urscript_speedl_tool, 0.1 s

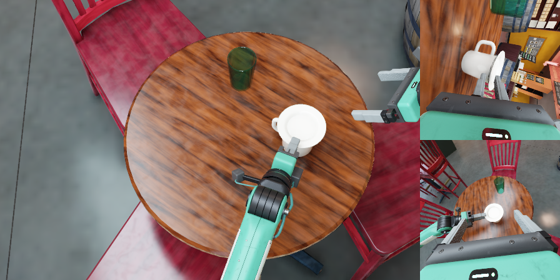R 304 1107 617, -66 66 36, 56 11 82, 110. L 164 1345 611, 36 40 84, 16 -92 37, 21. Camera 2180, -2 90 42, 100 3 0

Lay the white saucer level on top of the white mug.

speedl(in_tool([0.000, 0.000, 0.000, 0.00, 0.00, 0.00]), a=5) # right
rq_move(0) # right
speedl(in_tool([0.002, -0.005, 0.005, 0.00, 0.00, 0.00]), a=5) # left
rq_move(196) # left
